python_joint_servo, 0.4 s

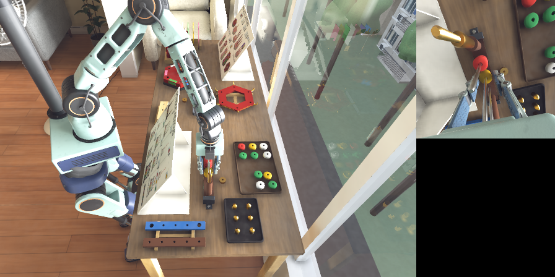R joints 2 41 -38 118 44 36 -139, 386 -232 74, 0 0 -100, 93 -37 0, 42. Torso joints 375. Base. Camera 140 -758 921, 27 60 -75, 92 -39 2
arm.servo_j([0.030, 0.720, -0.667, 2.054, 0.766, 0.634, -2.420])
arm.gripper.move(0.042)
torso.move(0.375)
base.move(0.000, 0.000, 0.000)

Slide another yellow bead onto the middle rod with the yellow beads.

arm.servo_j([0.000, 0.676, -0.706, 2.055, 0.716, 0.672, -2.381])
